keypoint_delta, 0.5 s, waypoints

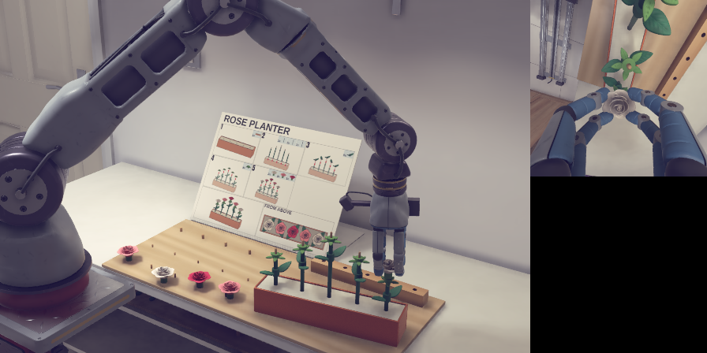R 231 639 1164, 6 100 -1, 22 -1 98, 22, tips 19 -19 146, 18 20 146, -18 18 146, -18 -16 146. Base. Camera 802, 0 37 93, 100 0 0

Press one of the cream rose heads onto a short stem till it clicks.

R500504500502500514496500486t499523489i502468484m502470486r502527487 B500500500
